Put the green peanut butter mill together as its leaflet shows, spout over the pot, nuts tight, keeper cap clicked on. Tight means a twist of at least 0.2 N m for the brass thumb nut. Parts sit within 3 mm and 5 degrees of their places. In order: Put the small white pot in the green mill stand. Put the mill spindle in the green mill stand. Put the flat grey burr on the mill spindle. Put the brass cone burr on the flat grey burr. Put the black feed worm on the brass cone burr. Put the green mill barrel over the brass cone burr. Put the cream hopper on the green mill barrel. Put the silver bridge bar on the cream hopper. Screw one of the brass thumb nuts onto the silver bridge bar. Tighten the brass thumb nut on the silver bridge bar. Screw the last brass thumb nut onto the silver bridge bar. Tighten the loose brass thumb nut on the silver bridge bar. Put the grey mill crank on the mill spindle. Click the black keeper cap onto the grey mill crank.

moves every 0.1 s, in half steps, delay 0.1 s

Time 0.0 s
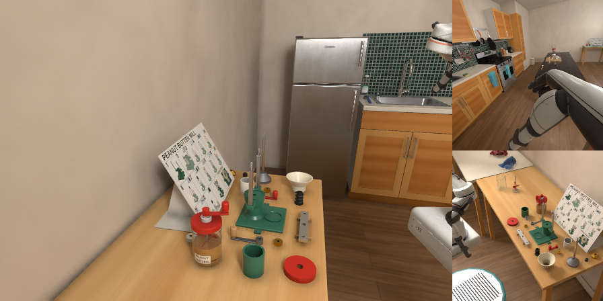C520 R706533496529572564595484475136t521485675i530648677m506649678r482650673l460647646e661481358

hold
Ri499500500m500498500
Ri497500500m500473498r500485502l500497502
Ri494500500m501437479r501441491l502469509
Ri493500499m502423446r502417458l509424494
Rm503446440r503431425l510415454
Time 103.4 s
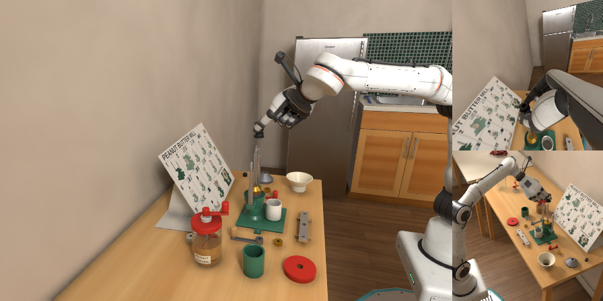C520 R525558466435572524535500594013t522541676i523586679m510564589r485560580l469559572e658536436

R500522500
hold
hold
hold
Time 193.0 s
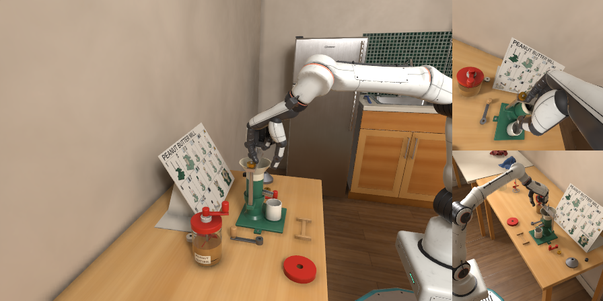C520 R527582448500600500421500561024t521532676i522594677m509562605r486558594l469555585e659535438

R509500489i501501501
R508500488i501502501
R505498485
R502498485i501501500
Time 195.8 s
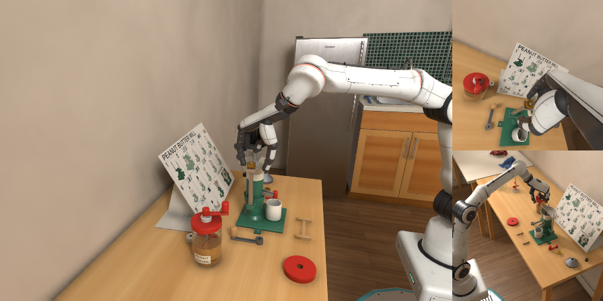C520 R520582443500600500420500560032t521533676i520611679m509562605r486558594l469555585e651538437

R504498513i501493499
R505496512i501493499
R508496512
R511498512i500494499
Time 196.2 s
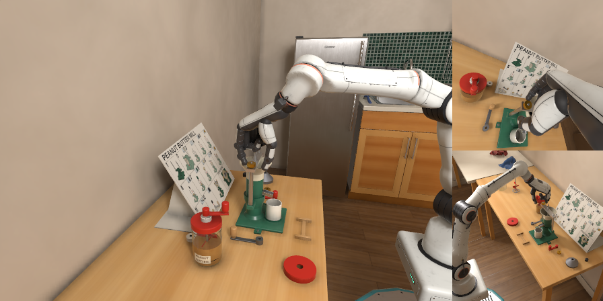C520 R520582446500600500420500560029t521532676i521604678m509562605r486558594l469555585e651538438

R512498510i500494499
R514498509i499493499
R515498508i500492499
R517498504
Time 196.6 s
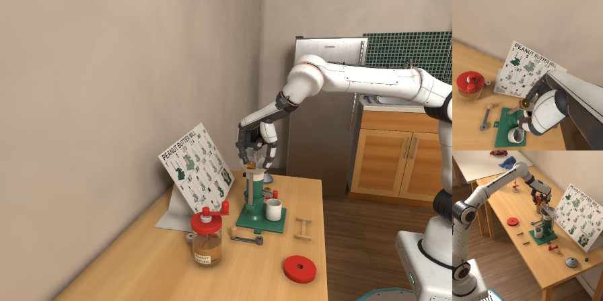C520 R521582448500600500420500560028t521533676i521603678m509562605r486558594l469555585e653538438

R515498502i501491499
R517498501
R517498498i501490499
R514498495i501490499
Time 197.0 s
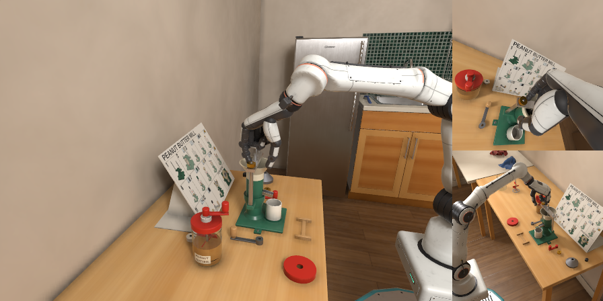C520 R524582449500600500420500561028t521533676i521603678m509562605r486558594l469555585e655537439

R514498492i501489499
R517498492
R517498492i502487498
R513498493
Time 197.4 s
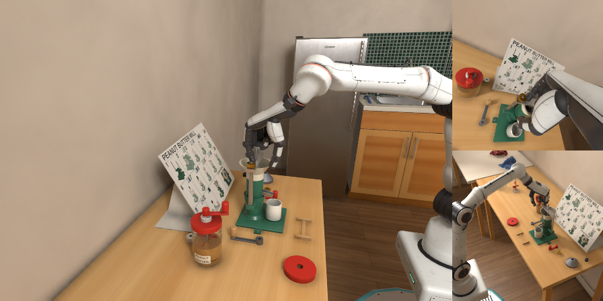C520 R526582449500600500421500561027t521533676i520601679m509562605r486558594l469555585e658536439

R513498493i502491498
R514498498i501500500
R514498501i500505501
R511498500i499508501
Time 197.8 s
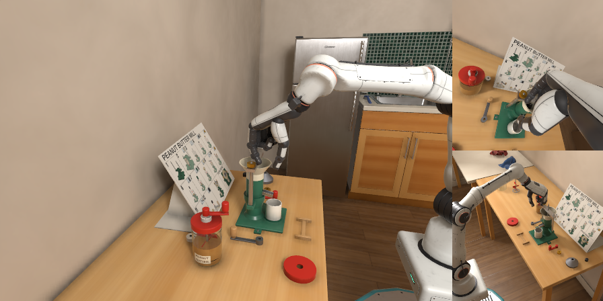C520 R529582447500600500420500560022t521533676i522592677m509562605r486558594l469555585e661535438

R507498502
Ri499504500
hold
hold
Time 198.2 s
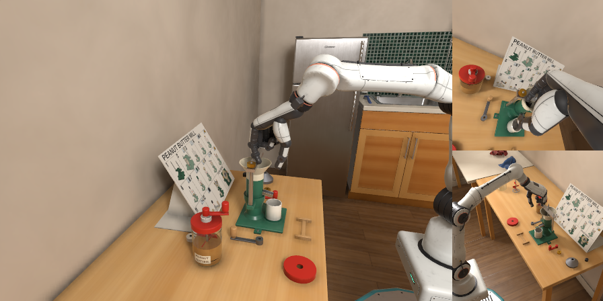C520 R530582448500600500420500560026t521533676i522600678m509562605r486558594l469555585e662535439

R497490503500494500500t500505500i500496500
R491484502500486500500i500496500
R484486504500476500500
R476490503500468500500t500503500i500498500
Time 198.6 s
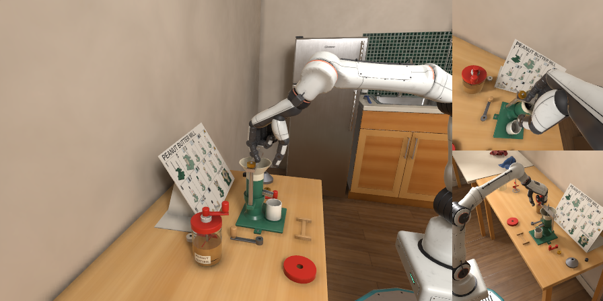C520 R529580448500600500416500554021t521537676i522597678m509562605r486558594l469555585e661535439

R473492503499466501500t501511498i501490498m500500497r500500497l501501497
R467490500497464503500t502520495i503486496m500499495r500500496l501501496
R468492497499462501500t500497501i499506502m499500501r500500501l500500501
R473492503500462503500l500500502
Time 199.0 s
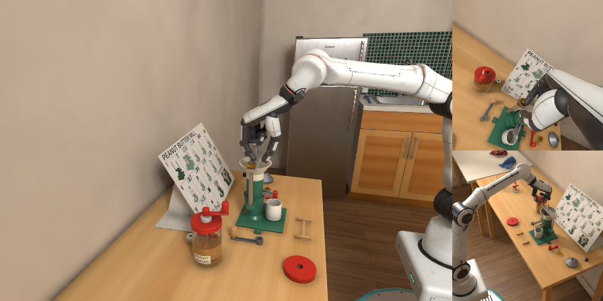C520 R522579449501600501405501531000t523551674i524583674m509561601r486557590l470556582e657536441

R477498505497464503500t499487503m500500503
R483504505497464503500m500500501
R491514502497466503500
R500518500499468501500l500500501
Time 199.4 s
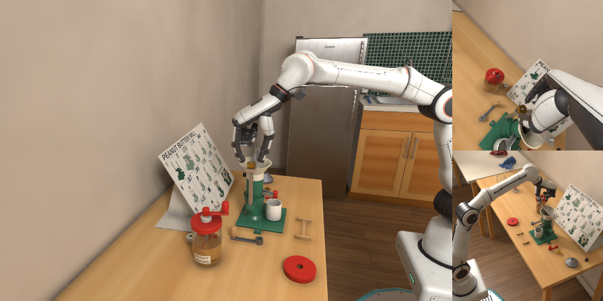C520 R517579449501600501400501503019t521538677i521595678m509561605r486558594l470556584e651538443

R503518500499476501500
R503512500499484501500
R504504502499492501500
hold
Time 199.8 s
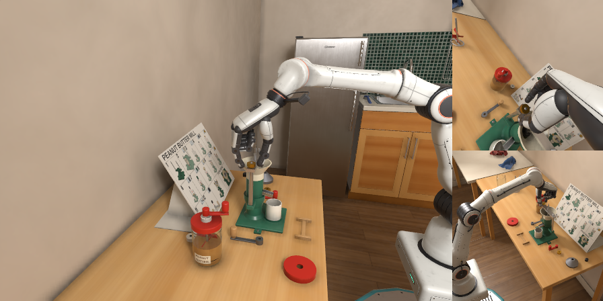C520 R517583449500600501401500487019t521538677i521595678m509562605r486558594l469556585e650539445

hold
Ri500500499
hold
Rm499500500
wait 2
Rt500506500i500497501
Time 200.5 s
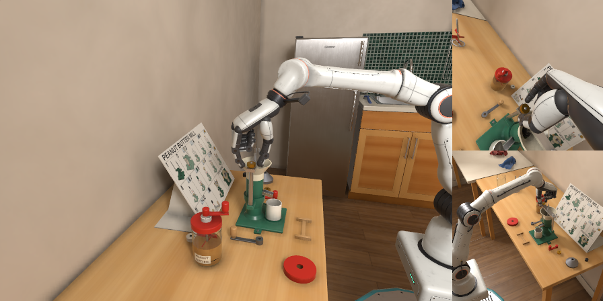C520 R517583449500600500401500487019t521538677i522595677m508562605r486558594l469556585e650539445

hold
R503500500t500506500i501496500
Rt500500499i501494500
Rt500499500i501494500
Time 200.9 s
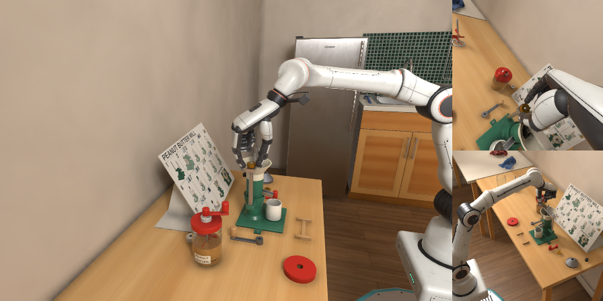C520 R517583449500600500401500487013t521542677i523592678m508561605r486558594l469556585e650539445

R501498501i501495500m499500500
Ri501494500
Rt500506498i500494498l501500499
Rt501517495i501484494m501500496r500500496l501500497
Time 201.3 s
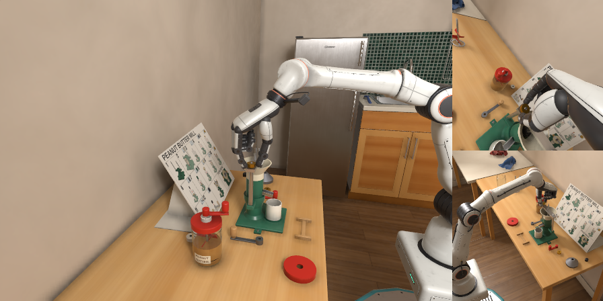C520 R517583449500600500401500487012t521540677i524586679m507561605r486558594l469556585e650539445

Rt502527492i503475490m501500495l501501496
Rt503528491i504473489r500500496
Rt503528491m500500495r500500496l501501496
Ri503473489m501500496r500500496
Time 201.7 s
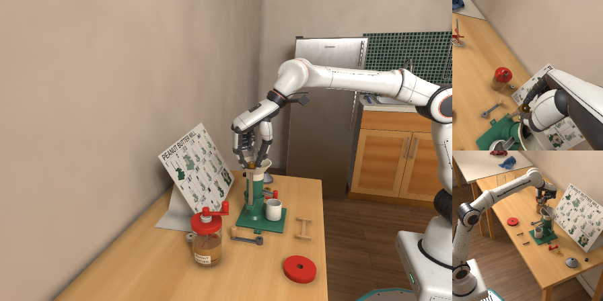C520 R517583449500600500401500487008t521543676i525585678m508562600r486558590l470557581e650539445

Rm501500496r500501496l500501497
R503496500500498500500m501500496r500501496l500501497
hold
Rm500500496r499501496l500501497
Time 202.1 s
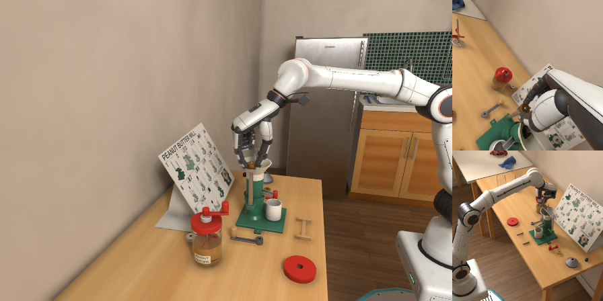C520 R517583449500600500401500486009t521543676i524585678m509562595r486558584l470558576e650539445

R503496500500508500500m500500496r499501496l500501497
R503496500500524500500
R503496500500534500500m500502498r500502498l500501498
R503496503500538500500
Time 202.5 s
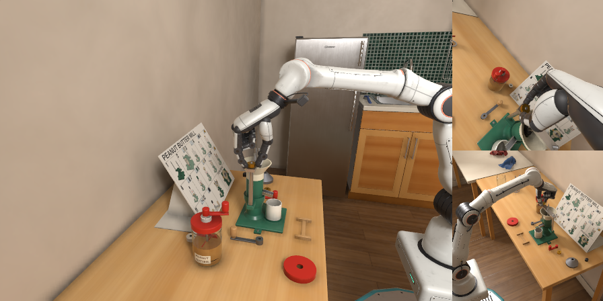C520 R517583449500600500400500498008t519544676i524585678m509562590r486559580l469559573e651538444

R503496503501538501500
R503496503503538500500t508528491m500501499
R503496503501536499500
R503496503501536499500
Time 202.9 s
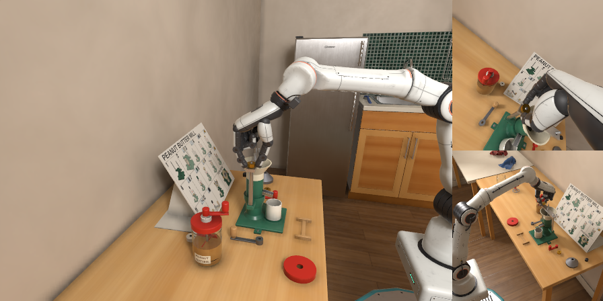C520 R517583449500600499404500526009t516544676i525585678m509564589r486560580l469560572e653538442

R504496502503538500500t511528491
R504496502503538500500
R504496504501530499500
R504496504
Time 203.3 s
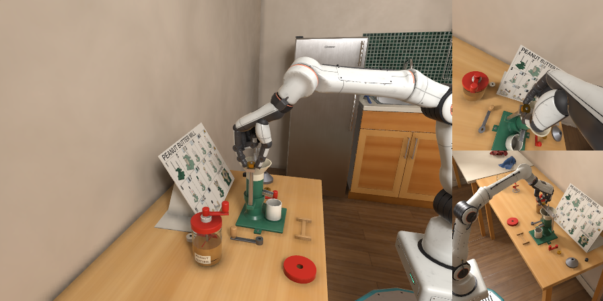C520 R517583449499600499414500551008t519545676i525585678m509564589r486560580l469560572e651538439

R505496506501504499500
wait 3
R504498502500500500500
hold
hold
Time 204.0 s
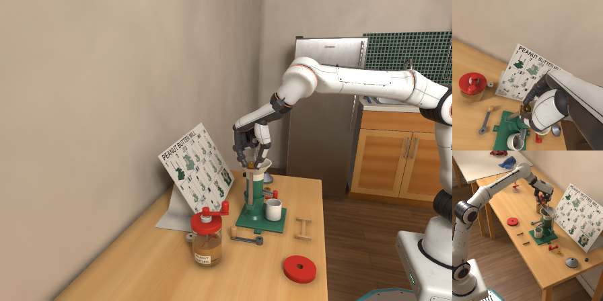C520 R517583448499600500416500554008t520545676i525585678m509564589r486560580l469560572e650539439

Rt508526492i502474490
R501498501500500500500
hold
R504498502
Rt501523492
Rt498521492i504475490
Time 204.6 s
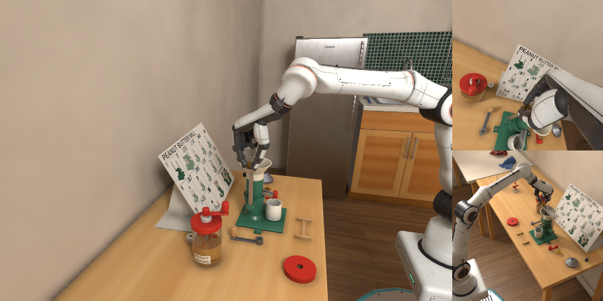C520 R516583448499600500416499554003t528549676i523583677m509564589r486560580l469560572e649539439

Rt498517494i503479492
Rt499506498i500492497
Rt500499500i499500500
Rt500499500i500501500
Rt500499500i500501500
Rt500498500i500501500
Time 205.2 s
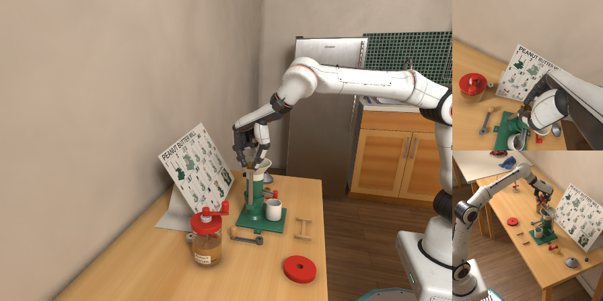C520 R517583448499600500416499554007t528547676i523586678m509564589r486560580l469560572e650539439

Rt499495500i499505499m500499502r501499501l500499501
Rt495489501i498510500m500498507r500500505l500497504
Rt494491501i498511500m500496508r500498505l501495506
Rt495495500i499506500m499499509r499498510l501499506
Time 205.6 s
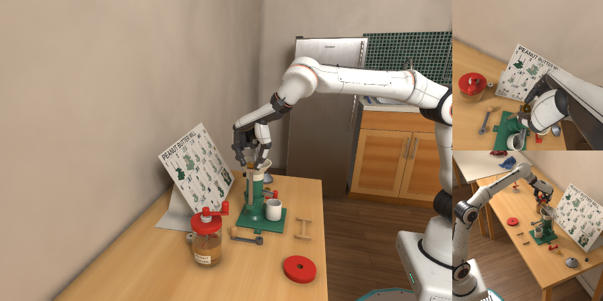C520 R517583449499600500416500554018t526539676i522594678m510562593r486560583l469558575e650539439

Rt497499500i500501500m499501506l501500503
Ri500498500m500501505r500499506l501500502
Rm500499504r500500503l500500502
Rm500500503r500500503l500500502
